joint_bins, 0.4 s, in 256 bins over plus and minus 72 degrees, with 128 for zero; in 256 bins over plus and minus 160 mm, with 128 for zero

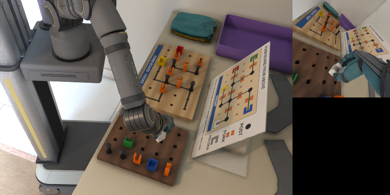R joints 50 50 -9 83 -130 -65 54, 390 -311 875, 0 0 -100, 77 64 0, 25, tips 13 20 104, 18 58 105, 3 58 105. Torso joints 579. Base. Camera 304 -762 1573, 4 65 -76, 100 0 6

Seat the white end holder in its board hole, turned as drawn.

123 111 130 159 148 154 133 34 127 128 128 128 128 128 128 128 128 128 128 128 128
